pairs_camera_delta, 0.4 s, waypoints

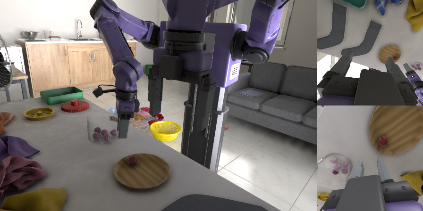R -125 88 742, -15 92 36, 25 39 -89, 39. L 36 18 418, -5 94 35, -81 -24 54, 94. Base. Camera 1234, 5 -94 -35

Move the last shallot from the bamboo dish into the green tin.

R: position x=+29 y=+21 z=-24 rotation rx=+6.5 ry=-33.3 rz=-13.3 | L: position x=+0 y=+1 z=+0 | base forward=+0 left=+0 turn_left=+0.0
